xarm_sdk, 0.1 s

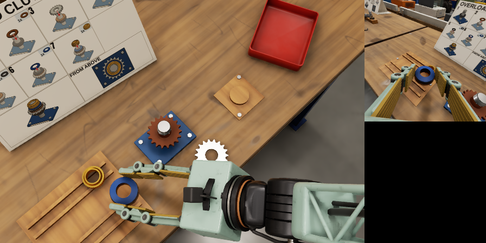R 930 204 122, 68 48 -55, 58 -82 0, 58. Camera 753 228 930, 25 -24 -94, -68 -74 1
arm.set_servo_cartesian([930.4, 204.5, 121.5, 179.9, -56.7, 35.3])
arm.set_gripper_position(279)

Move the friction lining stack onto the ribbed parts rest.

arm.set_servo_cartesian([922.2, 229.7, 84.5, 179.9, -56.7, 38.3])
arm.set_gripper_position(234)
